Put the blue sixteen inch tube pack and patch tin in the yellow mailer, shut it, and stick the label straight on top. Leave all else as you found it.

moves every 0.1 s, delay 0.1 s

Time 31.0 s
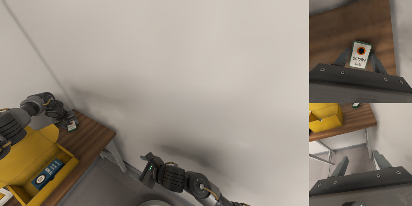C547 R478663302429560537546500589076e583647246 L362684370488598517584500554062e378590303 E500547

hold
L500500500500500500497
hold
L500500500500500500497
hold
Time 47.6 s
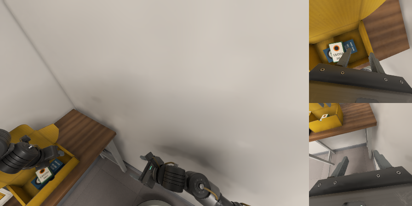C547 R478663302429560537546500589076e583647246 L382658310485592537590497544053e345582247 E500547

L529494521508518504500
L526493520507517504497
L524494517506516503500
L519495513505512502497
L512497508503507501500
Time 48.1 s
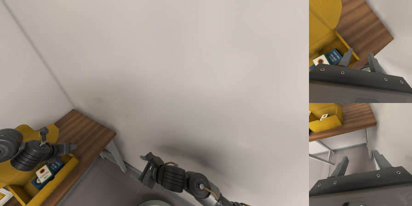C547 R478663302429560537546500589076e583647245 L396655320493586550599499515044e349591250 E500547

L506498504502503501497
hold
L500500500500500500497
hold
L500500500500500500497
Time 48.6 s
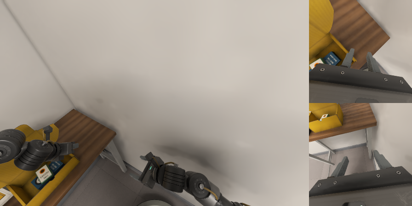C547 R478663302429560537546500589076e583647246 L398654321494585552599500511038e350593250 E500547

B496500504
B484500516
B468499532
R499498495 L499498494 B455498546
L498497491 B448498552
